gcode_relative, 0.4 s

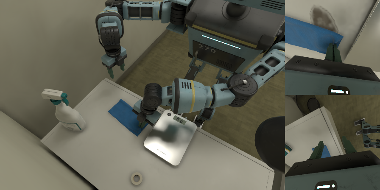R 470 -370 915, 0 0 -100, -99 17 0, 60. L 604 -137 817, 21 -11 -97, 9 99 -9, 2. Camera 879 51 1528, -48 -32 -82, -55 84 -1

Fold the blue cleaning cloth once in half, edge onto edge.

T1 G91 G1 X5.7 Y11.1 Z-2.1 A0.0 B0.0 C-4.0 S57.0
T2 G91 G1 X0.3 Y9.8 Z18.8 A0.0 B0.0 C0.0 S24.2
